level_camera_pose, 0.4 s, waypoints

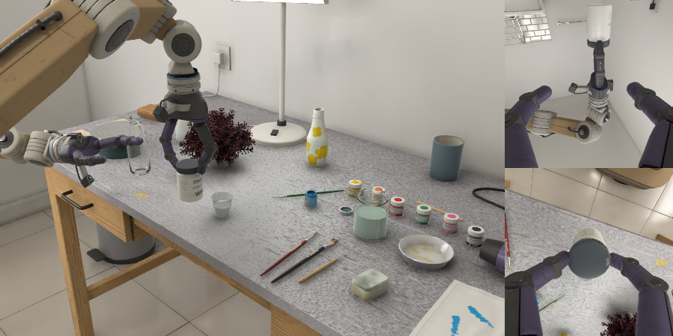R -127 430 960, 0 100 -1, -87 0 49, 40, tips 0 -29 145, 0 28 146. L -273 423 1018, 85 -19 -49, 49 -1 87, 89, tips 0 53 146, 0 -53 146. Camera 589, 0 42 91, 100 1 0
R468607490500600499413500549040t500500500i500500500 L432606504585481451549499587089t500500500i500500500

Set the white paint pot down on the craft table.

R483625488500600500413500549025t500526490i500462484 L431606505585481451550499587090
